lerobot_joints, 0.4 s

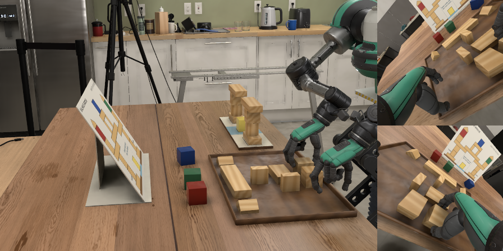R joints 60 -8 -93 85 17 -94 96, 376 187 50, 0 0 -100, 100 -5 0, 52, tips 15 13 125, 24 80 126, 7 80 126, -10 40 66, -21 39 60. L joints 65 101 -95 121 42 -24 48, 377 414 63, 1 0 -100, -100 4 0, 56, tips 15 -12 125, 24 -82 125, 6 -83 126, -10 -40 66, -21 -39 60. Torso joints 257. Base. Camera 872 1543 580, -10 -96 -28, -99 11 -2
{"right_j1.pos": 60.1, "right_j2.pos": -7.8, "right_j3.pos": -92.9, "right_j4.pos": 85.2, "right_j5.pos": 17.4, "right_j6.pos": -93.6, "right_j7.pos": 96.1, "right_grip.pos": 54, "right_thumb_x.pos": 15.1, "right_thumb_y.pos": 13.2, "right_thumb_z.pos": 124.6, "right_index_x.pos": 23.9, "right_index_y.pos": 79.8, "right_index_z.pos": 125.5, "right_middle_x.pos": 6.6, "right_middle_y.pos": 79.9, "right_middle_z.pos": 125.6, "right_ring_x.pos": -10.1, "right_ring_y.pos": 40.3, "right_ring_z.pos": 66.3, "right_little_x.pos": -21.4, "right_little_y.pos": 38.8, "right_little_z.pos": 59.6, "left_j1.pos": 64.6, "left_j2.pos": 101.4, "left_j3.pos": -95.3, "left_j4.pos": 120.7, "left_j5.pos": 42.0, "left_j6.pos": -24.0, "left_j7.pos": 47.7, "left_grip.pos": 58, "left_thumb_x.pos": 14.8, "left_thumb_y.pos": -11.5, "left_thumb_z.pos": 124.5, "left_index_x.pos": 23.9, "left_index_y.pos": -82.0, "left_index_z.pos": 125.4, "left_middle_x.pos": 6.5, "left_middle_y.pos": -82.6, "left_middle_z.pos": 125.7, "left_ring_x.pos": -9.7, "left_ring_y.pos": -40.3, "left_ring_z.pos": 65.9, "left_little_x.pos": -21.0, "left_little_y.pos": -38.8, "left_little_z.pos": 59.9, "t1.pos": 256.9, "forward.pos": 0.0, "left.pos": 0.0, "turn_left.pos": 0.0}

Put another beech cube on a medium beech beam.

{"right_j1.pos": 60.0, "right_j2.pos": -7.8, "right_j3.pos": -93.1, "right_j4.pos": 84.9, "right_j5.pos": 17.2, "right_j6.pos": -93.3, "right_j7.pos": 96.2, "right_grip.pos": 35, "right_thumb_x.pos": 15.0, "right_thumb_y.pos": 17.1, "right_thumb_z.pos": 123.6, "right_index_x.pos": 24.0, "right_index_y.pos": 75.6, "right_index_z.pos": 124.6, "right_middle_x.pos": 6.6, "right_middle_y.pos": 76.4, "right_middle_z.pos": 125.6, "right_ring_x.pos": -10.1, "right_ring_y.pos": 40.3, "right_ring_z.pos": 66.2, "right_little_x.pos": -21.3, "right_little_y.pos": 38.8, "right_little_z.pos": 60.1, "left_j1.pos": 64.6, "left_j2.pos": 101.4, "left_j3.pos": -95.3, "left_j4.pos": 120.7, "left_j5.pos": 42.0, "left_j6.pos": -24.0, "left_j7.pos": 47.7, "left_grip.pos": 59, "left_thumb_x.pos": 14.7, "left_thumb_y.pos": -11.6, "left_thumb_z.pos": 124.5, "left_index_x.pos": 23.9, "left_index_y.pos": -82.1, "left_index_z.pos": 125.4, "left_middle_x.pos": 6.5, "left_middle_y.pos": -82.1, "left_middle_z.pos": 125.8, "left_ring_x.pos": -9.7, "left_ring_y.pos": -40.3, "left_ring_z.pos": 65.5, "left_little_x.pos": -20.7, "left_little_y.pos": -38.7, "left_little_z.pos": 59.9, "t1.pos": 256.9, "forward.pos": 0.0, "left.pos": -0.2, "turn_left.pos": 0.0}
